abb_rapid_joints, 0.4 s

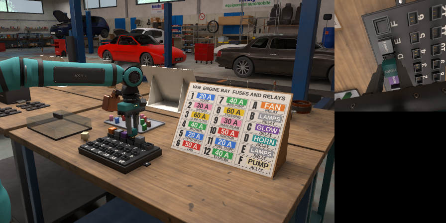R joints 19 -9 105 0 84 -111, 537 -165 96, 0 0 -100, -100 -3 0, 27. Base. Camera -164 -961 483, 72 63 -28, 65 -76 -1
MoveAbsJ [19.0,-9.1,105.2,-0.2,83.6,-111.0], vmax, fine, tool0;
g_MoveTo 26.9;
Set_base [0.0,0.0,0.0];

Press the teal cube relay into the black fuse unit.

MoveAbsJ [19.0,-9.2,105.5,-0.2,83.3,-110.9], vmax, fine, tool0;
g_MoveTo 0.0;
Set_base [0.0,0.1,0.0];
